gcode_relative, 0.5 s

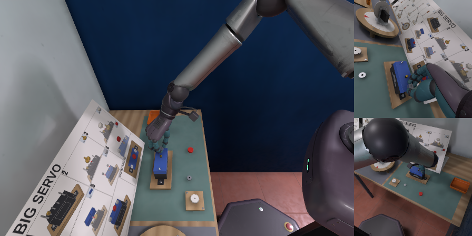R 554 123 91, 0 0 -100, 16 99 0, 8, tips 16 33 125, 24 56 125, 6 56 125, -10 43 56, -22 42 51. Base. Camera 257 384 616, 46 -57 -69, -79 -61 -3

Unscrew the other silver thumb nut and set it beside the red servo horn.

G91 G1 X-0.5 Y-1.2 Z-0.6 A-0.1 B-0.1 C61.6 S0.0
M100 (thumb) -1.2 0.4 -0.2
M100 (middle) -0.5 0.9 -0.1
